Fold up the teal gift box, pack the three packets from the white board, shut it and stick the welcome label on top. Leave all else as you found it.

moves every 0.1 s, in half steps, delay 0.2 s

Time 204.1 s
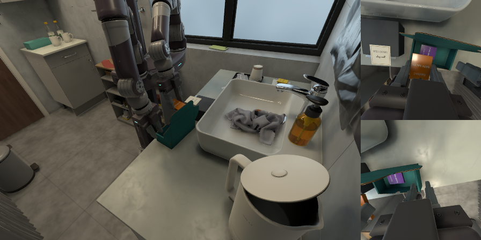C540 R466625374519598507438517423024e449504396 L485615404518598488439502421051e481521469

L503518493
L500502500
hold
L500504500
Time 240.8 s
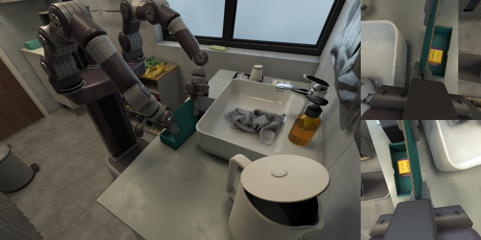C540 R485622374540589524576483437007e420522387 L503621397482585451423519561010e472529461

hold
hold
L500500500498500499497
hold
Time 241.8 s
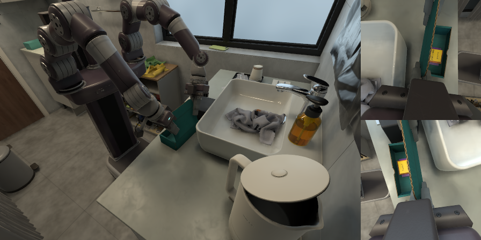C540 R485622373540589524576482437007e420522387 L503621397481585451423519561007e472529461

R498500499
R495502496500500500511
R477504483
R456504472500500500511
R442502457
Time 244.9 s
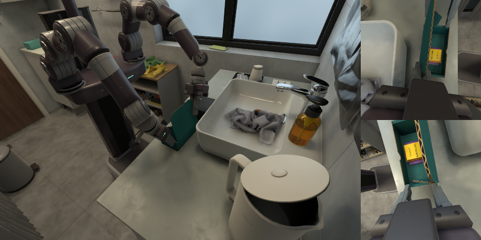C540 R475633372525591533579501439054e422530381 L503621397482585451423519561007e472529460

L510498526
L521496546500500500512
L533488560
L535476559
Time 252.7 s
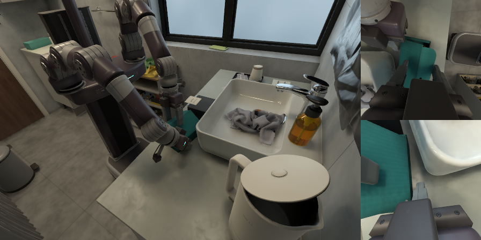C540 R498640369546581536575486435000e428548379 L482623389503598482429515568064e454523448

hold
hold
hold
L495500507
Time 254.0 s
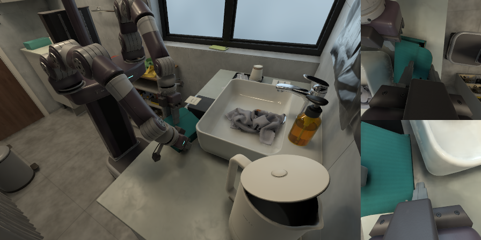C540 R498640368546581535575486435000e428548379 L481624391503598482429514569039e454523448

R490500513 L528508471
L531508465495498496524
L523514473
L515516485
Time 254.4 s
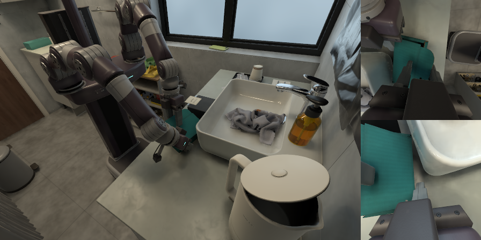C540 R498640368547581535575486435000e428548379 L485625387502599483429514569066e456527445

L510512491
L507510494
hold
L503502499
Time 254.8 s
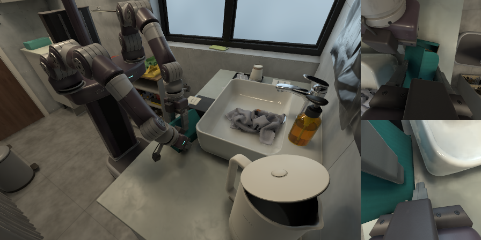C540 R498640369546581536575486435000e427548379 L487627384504598482429515569065e457529443

hold
hold
hold
L497500503
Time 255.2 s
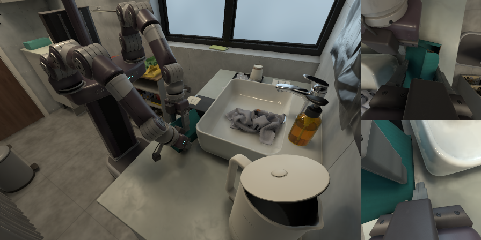C540 R497640369546581536575486435000e427548379 L488628384504598482429515569065e458530443

L496500505500498500508
L492500508
L492500508500500500507
R498500495
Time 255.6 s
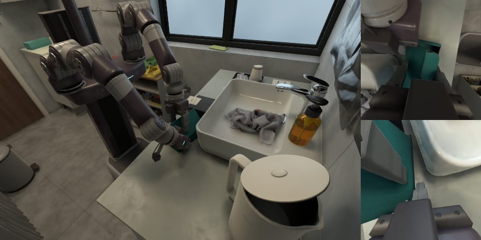C540 R497640369546581536575486435000e427548379 L488628384504598482429515568073e457530443

R495500487
R483500475
R471500472 L500496500
R478498481 L502480496496500498500
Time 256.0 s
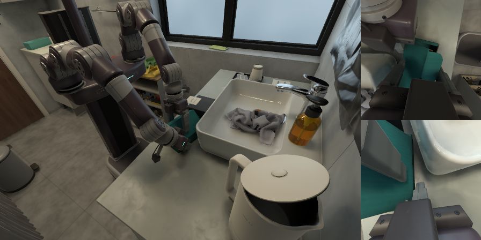C540 R497640368546581536575486435000e427548378 L487628385504598482429515568080e457529444

L506462492495502496500
L508444491495502496500
L507432490494502493500
L504418491494502493500
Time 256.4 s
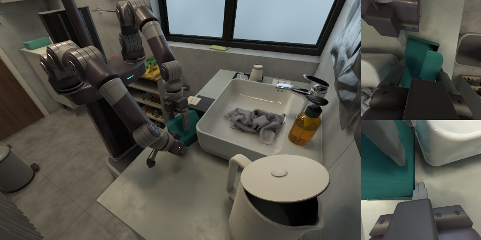C540 R493640363546581536575486435000e425548376 L487625384505598480429517568080e456527445

L499408493494502493496
R497498503 L496408494495502496500
R493498506 L499420493497502497484
L512448483
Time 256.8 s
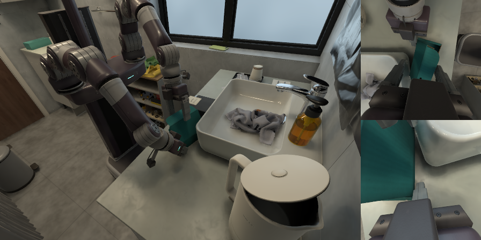C540 R493640364546581536575486435000e425548376 L488606381510597476431524568076e452516450

L522474475498500499500
L519492482
hold
hold
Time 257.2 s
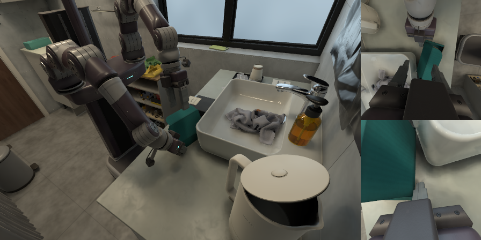C540 R492640364546581536575486435000e425548376 L491597378510596475432525569060e453516449

R498496504 L498496504500500500484
L499498502
hold
hold
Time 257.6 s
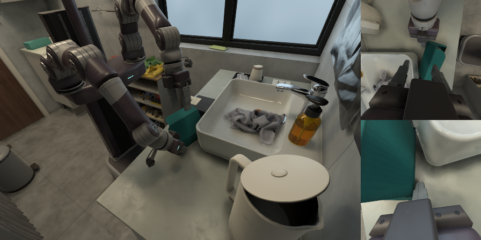C540 R493640364546581536575486435000e425547376 L492597377510596474432526569060e454516449

hold
hold
L480532515505508504500
L466566529511514509500
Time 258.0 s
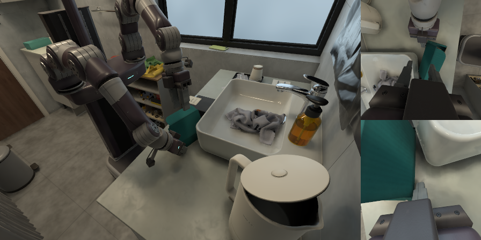C540 R493640364546581536575486435000e425547376 L492597377510596475432525569044e454516449

L472574523511512509500
L487560510508508508500
L492544508
L489534515501502503500
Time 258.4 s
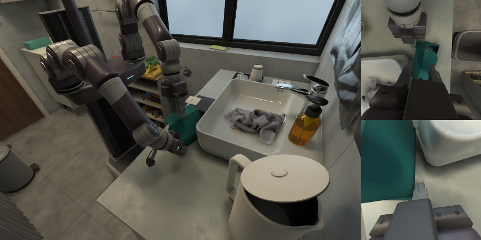C540 R493640364546581536575486435000e425548376 L487609381504598480436517575044e454520447

L486530518
L486528518
L486532516
L491536511
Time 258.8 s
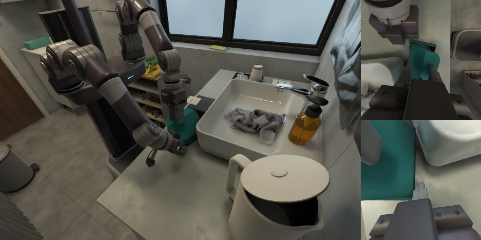C540 R493640364546581536575486435000e425547376 L485616383501598481437516576044e455523446

L496534505
L503526499
L507516494
L508514492
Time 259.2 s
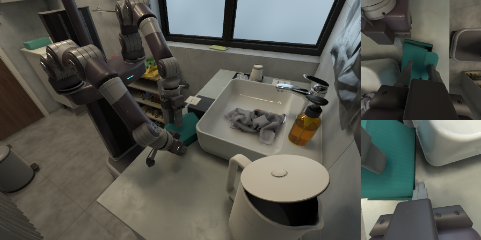C540 R493640364546581536575486435000e425548376 L483624385501598481437515576044e455525445

L508510491
L508508491
L508504491
L508506491
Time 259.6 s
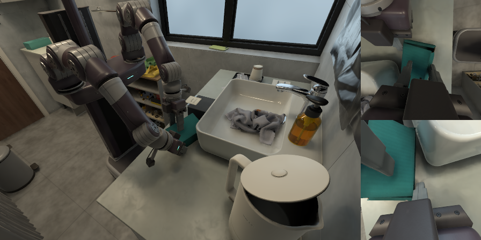C540 R493640364546581536575486435000e425548376 L484627384501598482437514576045e456528443

hold
L508506491
L508504491
hold
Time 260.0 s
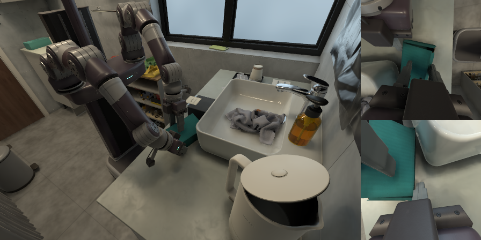C540 R493640364546581536575486435000e425548376 L485627383500599483436513576046e457530442

L508500491
L508494492
L508488492
L508484491
L510486491
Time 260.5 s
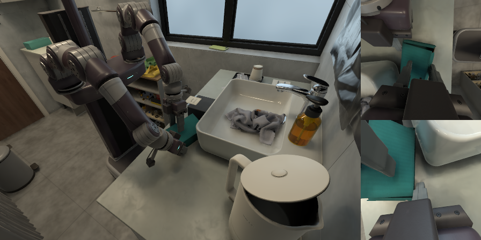C540 R493640364546581536575486435000e425548376 L485627383500599483436513576045e457530442

L511492490
L511498490
hold
hold
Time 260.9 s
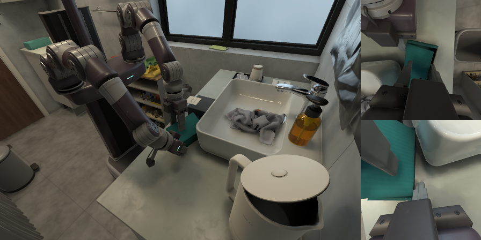C540 R493640364546581536575486435000e425548376 L486625382500598482437514576045e457529442

hold
L503506499
L500514500
L498518504
L498516504
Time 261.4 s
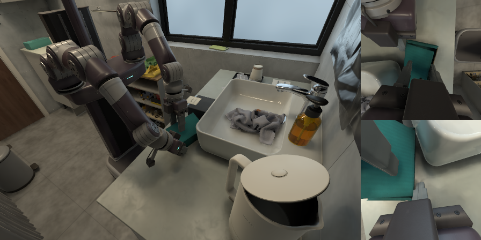C540 R493640364546581536575486435000e425548376 L486627382500598482437514576045e457530442

L498514505
L495512507499500497500
L493510510
L490508513498500499504
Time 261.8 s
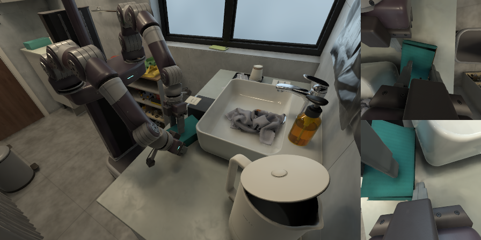C540 R493640364546581536575486435000e425548376 L485630383501598482437515576044e457531442

L486510518
L484512521500500500512
L486518522
L491516516500500500504
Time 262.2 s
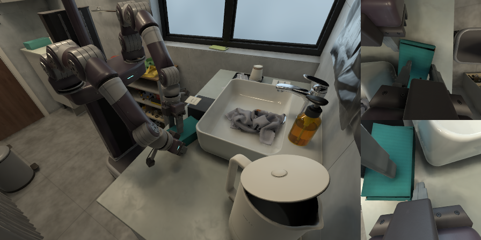C540 R493640364546581536575486435000e425548376 L482632386502598481437516576060e456530443

L494514513
L498512510
hold
hold
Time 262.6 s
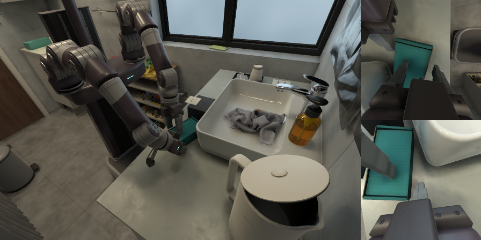C540 R493640364546581536575486435000e425548376 L482634387503598480437518576064e456530444

hold
L498488510
R499494502 L496468518504498502500
R496472500 L495462550492490488500
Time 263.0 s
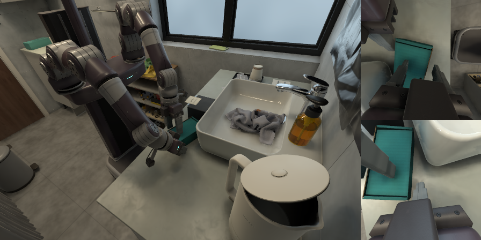C540 R493640364546581536575486435000e425548376 L482634388503598480437518576064e456530444

R491450500 L491474590483484473495
R488442501496506505500 L495478601481482470500
R489450504492510509500 L503476589483484475500
R495460502491510511500 L510478572485486478500
